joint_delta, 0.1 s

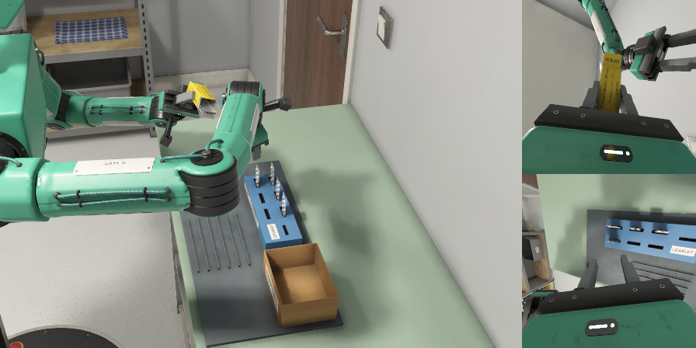R joints 96 16 -100 90 -86 58 58, 616 85 190, 14 37 -92, 30 -90 -32, 44. L joints 8 39 -22 122 -4 29 87, 503 141 307, 37 -72 59, 90 13 -41, 36. Torso joints 678. Base. Camera 352 -1312 1214, 16 77 -61, 98 -19 2

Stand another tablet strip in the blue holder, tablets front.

R481624562624506414383500 L499500501499501501500495 B500500500
